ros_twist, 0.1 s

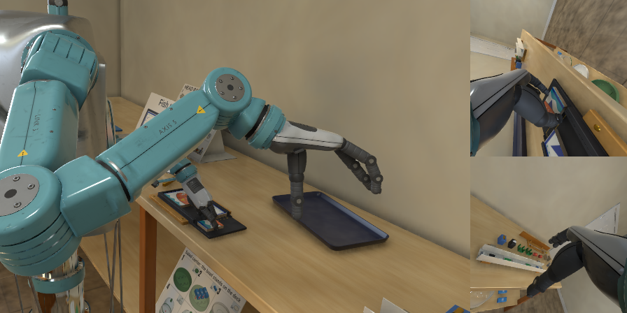R 411 -479 333, 36 -22 -91, 89 -21 40, 96, tips 15 -12 123, 21 106 124, 4 106 125. L 400 87 25, 41 11 -90, -25 97 0, 32, tips 14 -15 124, 14 -79 125, 7 -45 63. Base. Camera 57 -991 572, 34 89 -29, 94 -33 7

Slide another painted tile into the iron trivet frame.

right_twist: {linear: {x: 0.000, y: 0.000, z: 0.000}, angular: {x: 0.00, y: 0.00, z: 0.00}}
right_gripper: {position: 0.096}
right_thumb: {thumb_x: 0.000, thumb_y: 0.000, thumb_z: 0.000}
right_index: {index_x: 0.000, index_y: 0.000, index_z: 0.000}
right_middle: {middle_x: 0.000, middle_y: 0.000, middle_z: 0.000}
left_twist: {linear: {x: 0.000, y: 0.000, z: 0.000}, angular: {x: 0.00, y: 0.00, z: 0.00}}
left_gripper: {position: 0.031}
left_thumb: {thumb_x: 0.000, thumb_y: 0.041, thumb_z: 0.005}
left_index: {index_x: -0.005, index_y: -0.041, index_z: 0.005}
left_middle: {middle_x: 0.000, middle_y: 0.000, middle_z: 0.000}
cmd_vel: {linear: {x: 0.000, y: 0.000}, angular: {z: 0.00}}
